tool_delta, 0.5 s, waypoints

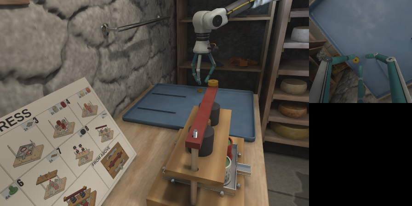R 217 370 998, 0 100 -1, -100 0 -6, 38, tips 0 -25 199, 22 12 199, -22 13 200. Base. Camera 453, -3 43 90, 100 6 0

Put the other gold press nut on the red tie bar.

R469493523500499494499t500500500i500500500m500500500 B500500500
